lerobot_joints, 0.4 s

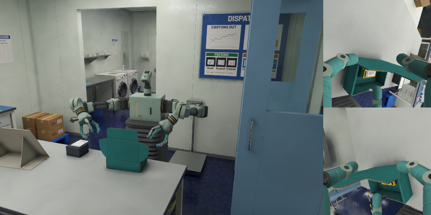R joints 89 45 -66 79 -98 83 -29, 640 -191 1053, 35 64 -68, -65 -35 -67, 74, tips 0 -45 147, 39 23 147, -39 23 147. L joints 102 49 -90 78 -79 72 -32, 638 215 1051, 36 -63 -69, 66 -35 67, 74, tips 0 45 147, 38 -22 147, -39 -23 147. Torso joints 281. Base. Camera 1946 566 1619, -94 -22 -26, -23 97 1
{"right_j1.pos": 89.1, "right_j2.pos": 45.0, "right_j3.pos": -66.4, "right_j4.pos": 78.7, "right_j5.pos": -97.6, "right_j6.pos": 83.5, "right_j7.pos": -28.6, "right_grip.pos": 52, "right_thumb_x.pos": 0.0, "right_thumb_y.pos": -44.6, "right_thumb_z.pos": 146.8, "right_index_x.pos": 39.0, "right_index_y.pos": 22.5, "right_index_z.pos": 146.7, "right_middle_x.pos": -39.0, "right_middle_y.pos": 22.5, "right_middle_z.pos": 146.8, "left_j1.pos": 102.1, "left_j2.pos": 49.0, "left_j3.pos": -89.7, "left_j4.pos": 78.0, "left_j5.pos": -78.7, "left_j6.pos": 71.5, "left_j7.pos": -31.7, "left_grip.pos": 52, "left_thumb_x.pos": 0.0, "left_thumb_y.pos": 45.1, "left_thumb_z.pos": 146.7, "left_index_x.pos": 38.5, "left_index_y.pos": -22.2, "left_index_z.pos": 146.8, "left_middle_x.pos": -39.1, "left_middle_y.pos": -22.7, "left_middle_z.pos": 146.9, "t1.pos": 281.1, "forward.pos": 0.0, "left.pos": 0.0, "turn_left.pos": 0.0}

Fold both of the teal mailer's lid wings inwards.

{"right_j1.pos": 86.6, "right_j2.pos": 41.1, "right_j3.pos": -66.8, "right_j4.pos": 83.4, "right_j5.pos": -101.2, "right_j6.pos": 78.0, "right_j7.pos": -19.5, "right_grip.pos": 52, "right_thumb_x.pos": 0.0, "right_thumb_y.pos": -44.8, "right_thumb_z.pos": 146.8, "right_index_x.pos": 38.5, "right_index_y.pos": 22.4, "right_index_z.pos": 147.0, "right_middle_x.pos": -38.5, "right_middle_y.pos": 22.4, "right_middle_z.pos": 147.1, "left_j1.pos": 99.9, "left_j2.pos": 45.1, "left_j3.pos": -90.0, "left_j4.pos": 83.4, "left_j5.pos": -81.9, "left_j6.pos": 64.0, "left_j7.pos": -20.8, "left_grip.pos": 52, "left_thumb_x.pos": 0.0, "left_thumb_y.pos": 44.8, "left_thumb_z.pos": 146.8, "left_index_x.pos": 38.9, "left_index_y.pos": -22.6, "left_index_z.pos": 146.4, "left_middle_x.pos": -38.8, "left_middle_y.pos": -22.2, "left_middle_z.pos": 146.5, "t1.pos": 281.0, "forward.pos": 0.0, "left.pos": -0.1, "turn_left.pos": 0.0}
